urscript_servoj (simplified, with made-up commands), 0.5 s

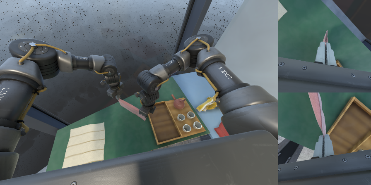R joints 92 11 -112 125 -71 -10 -27, 370 -101 168, 0 0 -100, 75 -66 0, 2. L joints 96 6 -117 88 -64 7 40, 529 76 169, 0 0 -100, 75 -66 0, 3. Torso joints 824. Base. Camera 124 -12 732, 60 -10 -79, -16 -99 0
right: servoj([1.6082, 0.2001, -1.9474, 2.1810, -1.2430, -0.1764, -0.4700])
right: rq_move(250)
left: servoj([1.6713, 0.1075, -2.0467, 1.5325, -1.1126, 0.1202, 0.7050])
left: rq_move(249)
set_torso([0.824])
set_base([0.000, 0.000, 0.0000])

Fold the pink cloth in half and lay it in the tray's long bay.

right: servoj([1.6289, 0.1963, -1.9566, 2.1443, -1.2221, -0.1493, -0.3698])
right: rq_move(254)
left: servoj([1.6772, 0.0176, -2.0886, 1.3349, -1.0921, 0.2207, 0.4824])
left: rq_move(248)
set_base([0.000, 0.000, -0.0002])
